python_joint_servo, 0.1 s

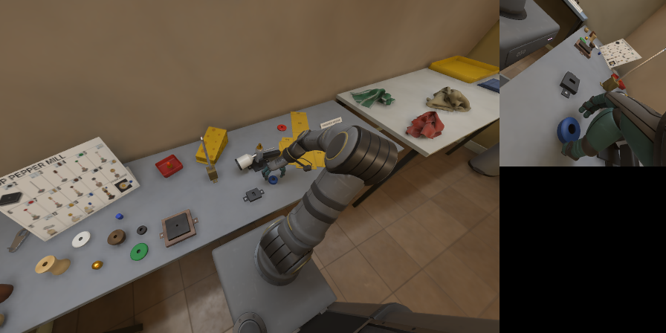R joints 82 27 41 115 19 61 -125, 337 -155 35, 0 0 -100, 32 95 0, 55, tips 13 6 105, 20 74 106, 5 73 106. Torso joints 353. Base. Head -26 52. Camera 7 125 638, 56 -27 -79, -44 -90 0
arm.servo_j([1.426, 0.468, 0.713, 2.015, 0.333, 1.058, -2.177])
arm.gripper.move(0.055)
arm.move_thumb(0.013, 0.006, 0.105)
arm.move_index(0.020, 0.074, 0.106)
arm.move_middle(0.005, 0.073, 0.106)
torso.move(0.353)
base.move(0.000, 0.000, 0.000)
head.move(-0.455, 0.904)

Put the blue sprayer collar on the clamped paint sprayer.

arm.servo_j([1.406, 0.523, 0.692, 2.018, 0.310, 1.007, -2.185])
arm.gripper.move(0.049)
arm.move_thumb(0.013, 0.009, 0.105)
arm.move_index(0.020, 0.072, 0.106)
arm.move_middle(0.006, 0.070, 0.106)
head.move(-0.452, 0.904)
